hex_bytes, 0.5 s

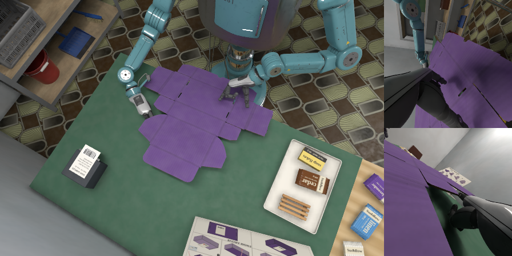R -259 1008 360, 20 88 -43, 38 -47 -80, 0, tips 26 83 87, 27 151 86, 5 40 64. L 97 963 423, -18 80 -57, 95 0 -30, 72, tips 15 12 123, 16 -105 124, 6 -44 75. Base. Camera 1847, -8 95 31, 100 8 0

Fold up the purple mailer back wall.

800800800800800800FFF8008008007EE71A90F80080080088D85F96C7FF5E37D640F800800800800800800800800800800800800
